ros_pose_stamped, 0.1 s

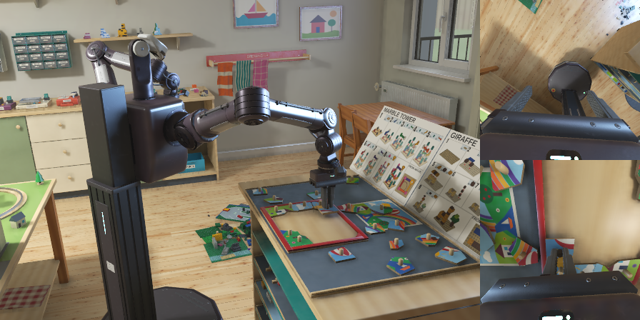R 317 -586 51, 0 0 -100, -87 50 0, 11. L 283 138 205, 0 0 -100, 0 -100 0, 110. Base. Camera -858 -1286 667, 70 64 -32, 67 -74 -4
right_pose: {position: {x: 0.3165, y: -0.5855, z: 0.0511}, orientation: {x: -0.500, y: 0.866, z: -0.002, w: 0.000}}
right_gripper: {position: 0.0106}
left_pose: {position: {x: 0.2828, y: 0.1381, z: 0.2048}, orientation: {x: -1.000, y: 0.000, z: 0.000, w: 0.000}}
left_gripper: {position: 0.1100}
base: {forward: 0.0000, left: 0.0000, turn_left: 0.000}

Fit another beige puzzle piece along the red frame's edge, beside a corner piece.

right_pose: {position: {x: 0.3164, y: -0.5856, z: 0.0490}, orientation: {x: -0.500, y: 0.866, z: -0.002, w: 0.000}}
right_gripper: {position: 0.0000}
left_pose: {position: {x: 0.2829, y: 0.1380, z: 0.2048}, orientation: {x: -1.000, y: 0.000, z: 0.001, w: 0.000}}
base: {forward: 0.0000, left: -0.0001, turn_left: 0.000}
